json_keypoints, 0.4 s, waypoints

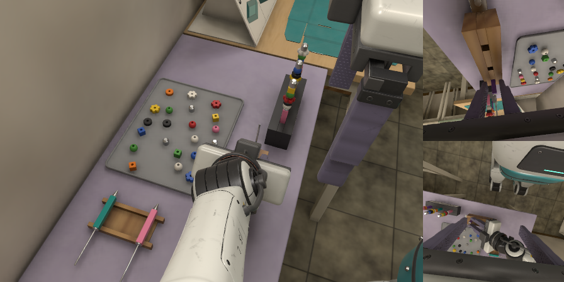R 287 -133 313, 0 0 -100, 0 100 0, 128. L 372 -231 73, -5 -71 -71, 100 -7 0, 28. Base. Camera 355 151 605, 14 -59 -79, -96 -27 3
{"right": {"points": [287.0, -133.1, 433.3, 287.0, -206.9, 313.2, 287.0, -58.9, 313.4]}, "left": {"points": [378.0, -145.9, 157.8, 396.3, -232.2, 73.0, 348.6, -229.0, 73.0]}, "base": [0.0, 0.0, 0.000]}

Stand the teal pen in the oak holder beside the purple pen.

{"right": {"points": [287.3, -132.8, 433.3, 287.3, -206.6, 313.1, 287.3, -58.6, 313.4]}, "left": {"points": [379.0, -139.8, 163.8, 397.2, -226.2, 79.1, 349.6, -223.0, 79.0]}, "base": [-0.1, 0.0, 0.000]}
